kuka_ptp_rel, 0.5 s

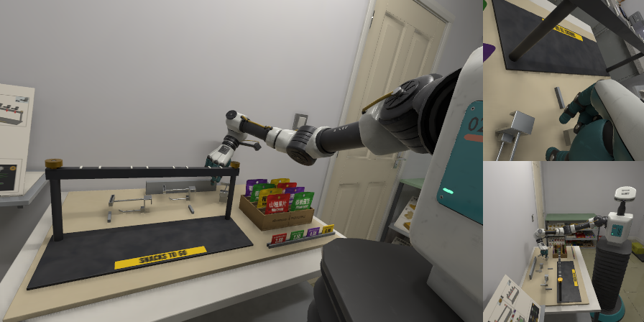R joints 30 63 54 94 -99 -104, 390 -601 944, 20 0 -98, 26 96 6, 20, tips 15 22 124, 15 71 125, 6 43 74, -10 40 66, -22 39 60. Torso joints 370. Base. Camera 292 193 1230, 2 -97 -24, -99 -5 14

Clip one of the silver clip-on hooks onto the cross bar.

PTP_REL {A1 -3.97, A2 1.37, A3 1.22, A4 3.96, A5 -3.81, A6 -11.79}
GRIP(20.4)
